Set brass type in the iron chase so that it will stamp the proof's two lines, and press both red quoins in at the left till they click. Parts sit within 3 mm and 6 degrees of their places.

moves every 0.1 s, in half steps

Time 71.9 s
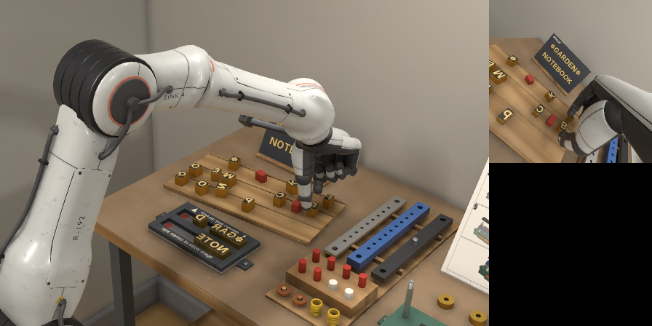C531 R537696558502600503544497590021t521537676i521597678m509561605r486557593l470556584e457594458

R501510501501500501500t500503500i500496500
R503520503t500504500
R501526501i500495500
R499520499t500503500i500495500
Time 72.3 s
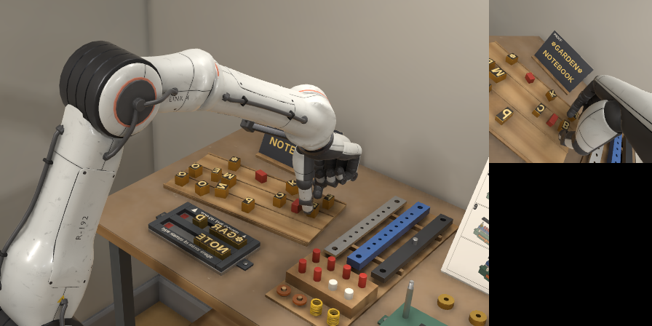C531 R538700559501600503544497590015t521540676i522593678m509561605r486557593l470556584e459595459

R499512499t500503500i500495500
R499502499t500503500i500495500
R499500499t500503500i501495500
Rt500503500i501495500
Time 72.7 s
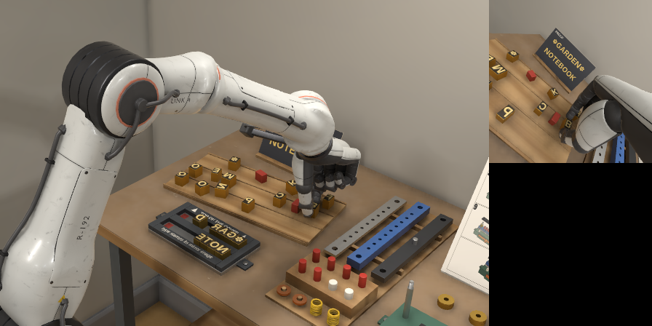C531 R537702559501600503544497590009t522543676i522587678m509561605r486557593l470556584e459595460

Rt500504500i500498500
Rt500503499i500496499m499500499
R499496499t501507498i501492497m500500496r500501497l500500497
R499490499t501511497i502488496m500499495r500500496l501500496
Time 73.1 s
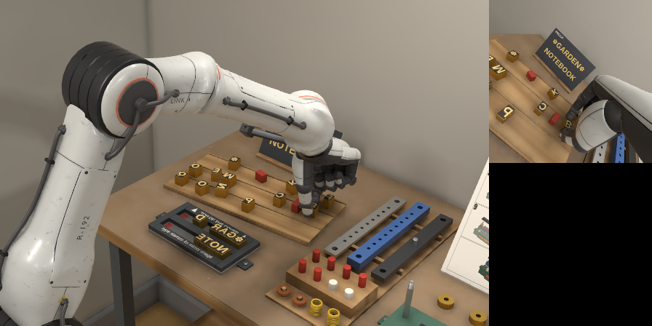C531 R537701559501600503544497590008t522544676i522585678m509562603r486557592l470556583e459595460

R500466497m500500495r500500496l501501496
R500446497500502500500t501513497i501489497m500500495r500500496l501501496
R493458496500510500500m500500495r500500496
R486484494499520499500m500500496r500501496l500501497
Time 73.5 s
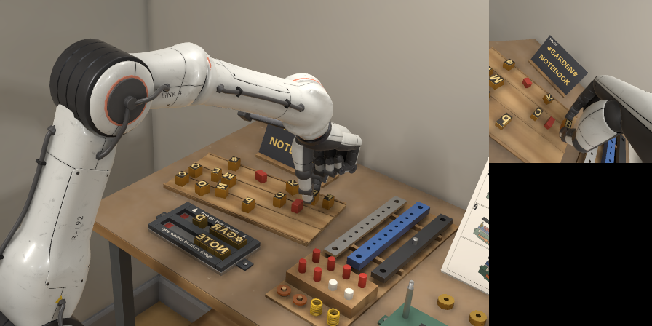C531 R536694558501600503549497587007t522545676i522585678m509562597r486557587l470557578e456593457

R482498493499526499500m500500496r500501496l500501497
R480496491499530499500m500500496r500501496l500501497
R480496491500532500500
R480496491500530500500m500501496r499501497l500501497
